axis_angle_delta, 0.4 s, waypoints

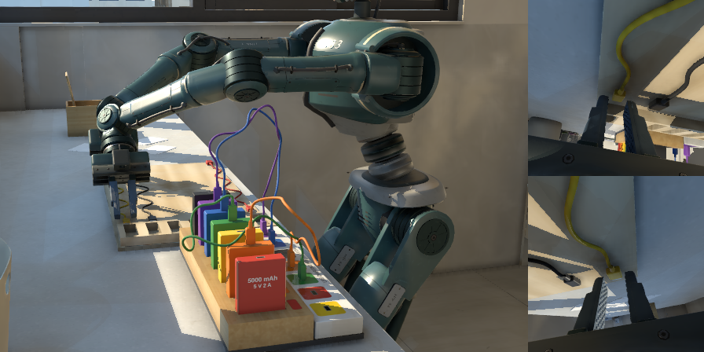R 583 -217 32, -1 -70 -71, 100 -2 0, 23. L 592 190 31, 1 70 -71, -100 2 1, 20. Base. Camera 704 1497 431, -28 -93 -25, -96 28 1

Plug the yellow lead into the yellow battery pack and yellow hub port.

right position: 0.0 0.0 -0.8; rotation: -0.28 -0.95 -0.10 0.1
left position: -0.1 -0.1 -0.8; rotation: 0.21 0.29 -0.93 0.1
